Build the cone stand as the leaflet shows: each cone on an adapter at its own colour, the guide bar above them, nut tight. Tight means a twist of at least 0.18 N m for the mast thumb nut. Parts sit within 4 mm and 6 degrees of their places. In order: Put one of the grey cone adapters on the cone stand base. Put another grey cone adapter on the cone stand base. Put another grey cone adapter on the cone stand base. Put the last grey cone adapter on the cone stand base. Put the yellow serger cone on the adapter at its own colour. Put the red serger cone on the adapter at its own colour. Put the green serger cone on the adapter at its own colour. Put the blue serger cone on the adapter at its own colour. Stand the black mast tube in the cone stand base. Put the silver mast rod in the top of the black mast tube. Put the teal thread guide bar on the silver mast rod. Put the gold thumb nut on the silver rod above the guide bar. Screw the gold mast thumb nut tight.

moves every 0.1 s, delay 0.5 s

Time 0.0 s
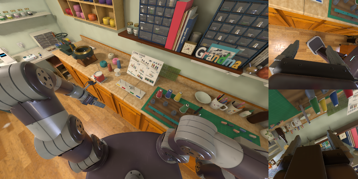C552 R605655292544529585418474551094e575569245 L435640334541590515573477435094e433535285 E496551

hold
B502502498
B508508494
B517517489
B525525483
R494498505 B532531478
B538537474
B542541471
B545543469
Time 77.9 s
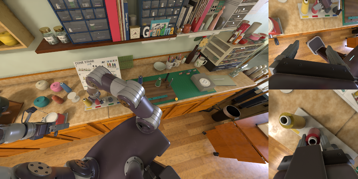C556 R406686350471594517550500587047e459575320 L389638283526590535597477488094e416534241 E462556

hold
hold
R501485500
R503471501500501500504
R513465504500503500500
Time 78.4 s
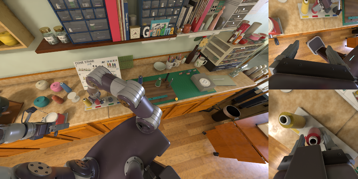C556 R406686350471594516550500587064e459575320 L389638283526590535597477488094e417534241 E462556

R526466507500505500500
R539478512500507500500
R549492516500510499500
R553498518500511499500
R553499519500512500505
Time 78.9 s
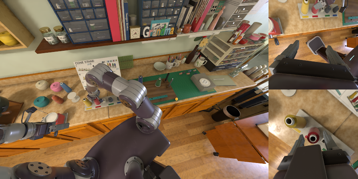C557 R407678351471594517551500586068e461571319 L389638283526590535597477488094e417534241 E462556

R553500518500513499500
R554500518500514499500
R555499518500514499500
R555499519500515500500
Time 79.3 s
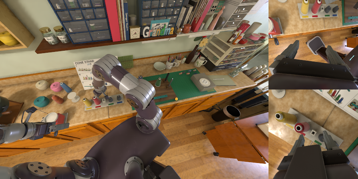C556 R424670357473594521561500579068e471560319 L389638283526590535597477488094e416534241 E462556

R555499519500515500500e529498505 Le500499500
R556498520500516499504e531501501 Le500499500
R557498520499516499500e531503499 Le500499500
R557499519500517500500e529502502
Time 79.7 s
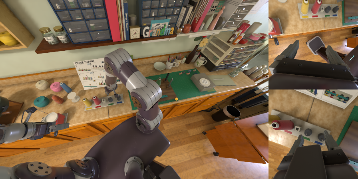C556 R449670365478594526577500564073e485555324 L389638283526590535597477488094e416534241 E462556

R556499519500517500497e526501505
R557499519500517499500e526500507
R558499519500517499500e525500508
R558499518500517499500e525501508
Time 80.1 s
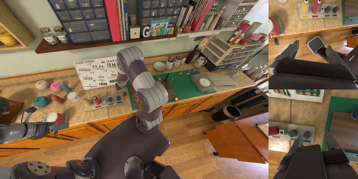C557 R469670372484594530588500547077e493555325 L389638283525590535597477488094e416534241 E462556

R558498518500516499500e525502507
R558498517501516499500e525504507
R557498517501516500500e525505508
R557498517500515500500e525506508
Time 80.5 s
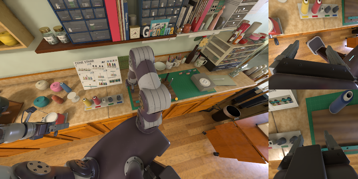C556 R492670380492594533597501523074e504555327 L389638283526590535597477488094e416534241 E462556

R557499516500514499500e524507509
R556499516500514499500e524509509 Le500499500
R555498516501513499500e524508509
R554499515501512499500e524509511
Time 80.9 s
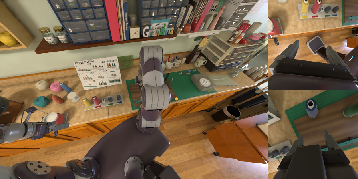C557 R518669389500594534600501497074e517556332 L389638283526590535597477488094e416534241 E462556

R550499514500511499500
R543500512500509499500
R529505508501506499500
R515509503501504499500
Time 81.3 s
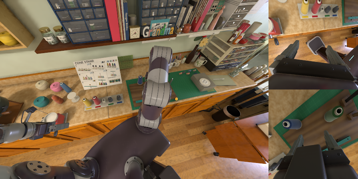C557 R539669396506594533598501479074e525559334 L389638283525590535597477488094e416534241 E462556

R506506500
R502501499500500499500
R500499499
hold
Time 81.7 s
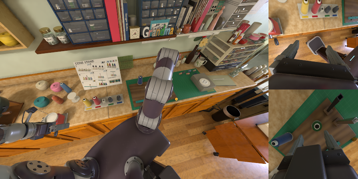C557 R558670402511594531594501465074e534564339 L389639283525590535597477488094e415534241 E462556

hold
hold
hold
R499499498
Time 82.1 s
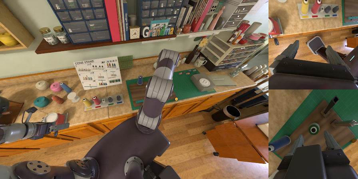C557 R561673402512594531593500463074e537567340 L389639283525590535597477488094e415534241 E462556

R499498497
hold
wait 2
R503506504
R506513509500501500497
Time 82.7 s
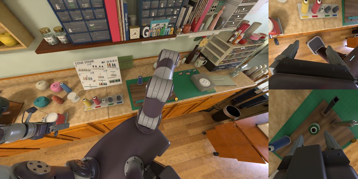C557 R561673402512594531593500463074e536567340 L389639283525590535597477488094e415534241 E462556

R507518510500501500507
R507519509501500500493
R504518505
R501515500
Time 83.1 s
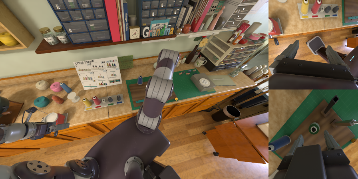C557 R561673403512594531593500463074e536567340 L389639283525590535597477488094e415534241 E462556

R500510498
R500505498
R500502499
R500500499
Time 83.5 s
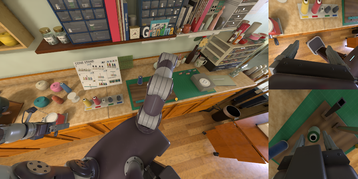C557 R564682407512594531593500463064e539576346 L389639283525590535597477488094e415534241 E462556

hold
R500498499500500500460
R500498499500500500460
R499499498500500500460
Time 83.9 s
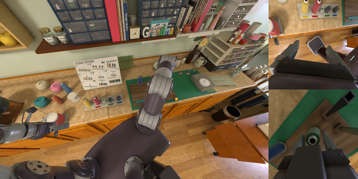C557 R564686407512594531593500463064e540578347 L389639283525590535597477488094e415534241 E462556

R500499498500500500490
R500499498500500500490
R500499499500500500490
R500497499
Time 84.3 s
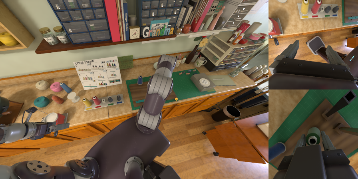C557 R564686407512594531593500463046e540578347 L389639283525590535597477488094e415534241 E462556

R500487499
R500475499
R499473498
R499476498
R500485498
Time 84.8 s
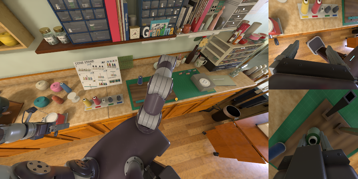C557 R564686407512594531593500463046e540578347 L389639283525590535597477488094e415534241 E462556

hold
hold
hold
hold
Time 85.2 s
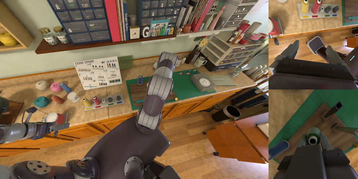C557 R564677407512594531593500463046e539573344 L389639283525590535597477488094e415534241 E462556

hold
R486496494500498500500
R471493488500495500500
R459490483500492500500
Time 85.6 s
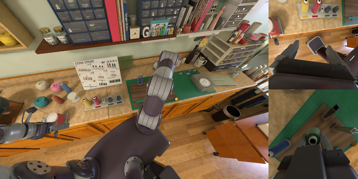C557 R564675407512594531593500463046e538571343 L389639283525590535597477488094e415534241 E462556

R451489479500490500500
R449490478500489500500
R448490479500488501500
R447491479500487501500
R447492479499487501500
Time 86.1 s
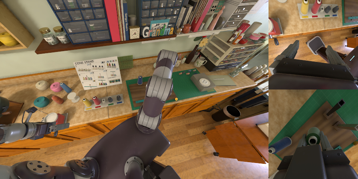C557 R555673404511594532595500467046e532566340 L389639283525590535597478488094e415534241 E462556

R447492478499486500500
R447492478500485500500
R446492478500484501500
R446493478499484501500
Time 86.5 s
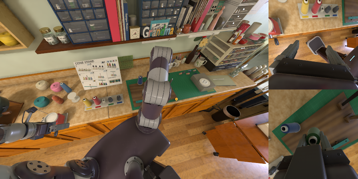C557 R536669396507594534598500482046e525560336 L389639283525590535597477488094e415534241 E462556

R445493479499483501500
R445494478500482501500
R445495477500482501500
R444494477500482501500
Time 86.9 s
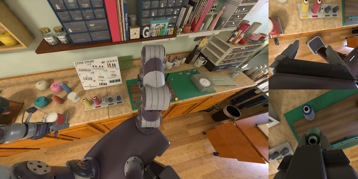C557 R510666386499594534600499505046e512553327 L389639283525590535597477488094e415534241 E462556

R444494477500482500500
R445495477500483500500
R445496477499483501500
R446496477499483501500
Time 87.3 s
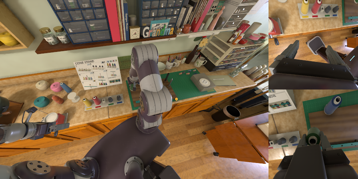C557 R490664379491594533596499527046e505551323 L389639283525590535597477488094e415534241 E462556

R446496477500484501500
R448497478500485501500
R459501481500488501500
R472504486500492502500
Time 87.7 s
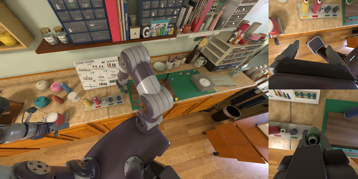C556 R464662369483594529584499554046e494550318 L389639283525590535597477488094e416534242 E462556

R486508493499496502500
R496511498
R500508500500499500500
hold
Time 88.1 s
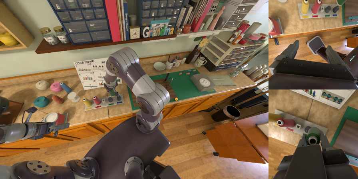C556 R441661360477594524570499571046e485552315 L389639283525590535597477488094e416534241 E462556

hold
hold
hold
hold
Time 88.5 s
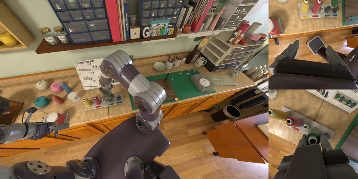C556 R436665357475594522566500575046e482554317 L389639283525590535597477488094e416534242 E462556

hold
hold
R502499499
R503499500
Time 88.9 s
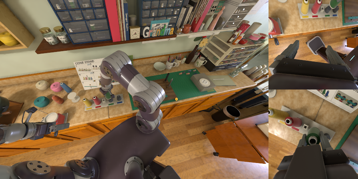C556 R436665357475594522566500575046e482555317 L389639283525590535597477488094e416534241 E462556

R502499500
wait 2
R502505500500501500500
R502512500
R502518500
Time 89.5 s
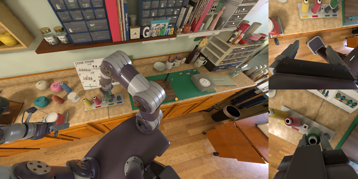C556 R436665357475594522566500575046e482555317 L389639283526590535597477488094e416534241 E462556

R501522500
R501524499
R501525499
R501522499e495519504 Le500500499
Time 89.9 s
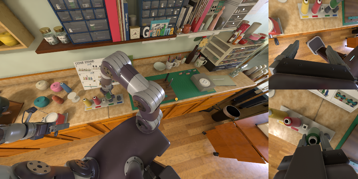C556 R436667358475594522566500575046e481556318 L389639283525590535597477488094e416534242 E462556

R501516499501500501500e498516502
R502511499e499511501 Le501501500
R502507499
R501503499
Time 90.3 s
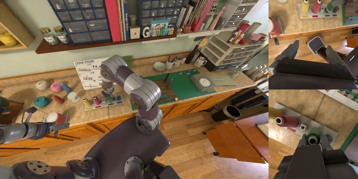C557 R436678358475594522567500575046e477562321 L389639283525590535597477488094e416534241 E462556

hold
hold
R501500500500500500519
hold
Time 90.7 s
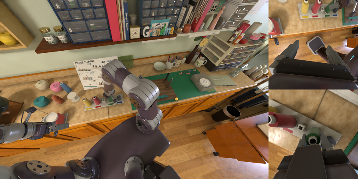C556 R436685358475594523566500575046e476569323 L389638283525590535597477488094e416534241 E462556

hold
hold
hold
R501499499
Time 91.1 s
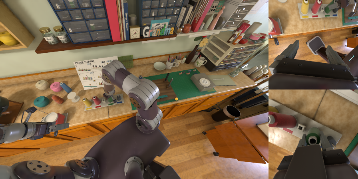C556 R436685358474594523567500575047e476569323 L389638283525590535597477488094e416534241 E462556

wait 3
R501486500
R503472501500501500504
R513465507500504500500
R523466515500507500500
R535479522499511499500
R543492528499514499503
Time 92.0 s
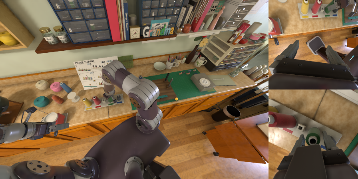C557 R437685357475594523567500575065e476568322 L389638283525590535597477488094e416534241 E462556

R547498532500516500500
R548499532500516500500
R549498531500516499500
R549498531500516499503
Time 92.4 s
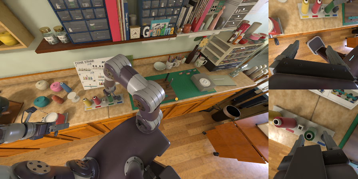C556 R443671362476594525572500569069e485558321 L389638283526590535597477488094e416534242 E462556

R549498530501515499500
R549498531501515499500
R549498531500515500500
R549498531500514500500
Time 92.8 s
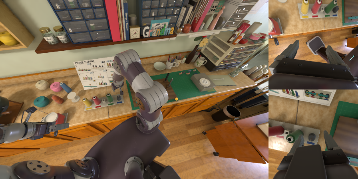C557 R460670374481594528585501553072e492558325 L389638283526590535597477488094e416534241 E462556

R548498530501514499500
R548499529501513499500
R544499527500512499500
R539499524500510499500
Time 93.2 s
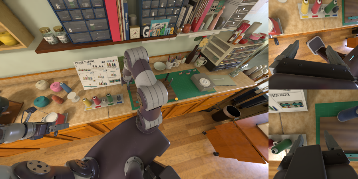C556 R483669389489594532595501530075e503559333 L389638283525590535597477488094e416534241 E462556

R527504517501507499500
R515509508501504499500
R507506502
hold
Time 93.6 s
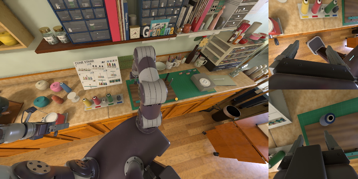C557 R500669400495594533599501513075e509561337 L389638283525590535597477488094e416534241 E462556

R501499499
hold
hold
R501506506
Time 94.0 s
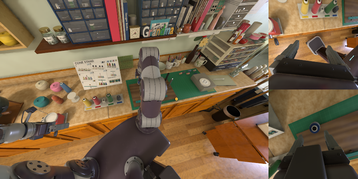C557 R512672408499594533600500502075e514565343 L389638283525590535597477488094e416534241 E462556

R502513512500501500497
R503518514500501500507
R502520512501500500493
R501519507501500500500
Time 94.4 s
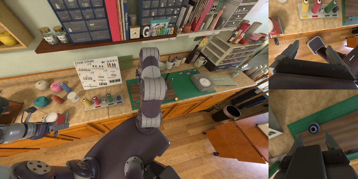C557 R513672408499594533600500502075e514565343 L389638283525590535597477488094e416534241 E462556

R501515501
R501511499
R500507498
hold
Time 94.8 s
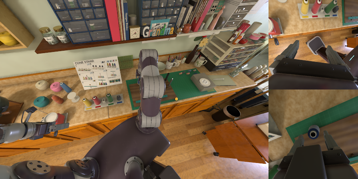C557 R514678414500594533600500501072e515573349 L389638283525590535597477488094e416534241 E462556

hold
hold
R501499499500500500460
R501499499500500500460
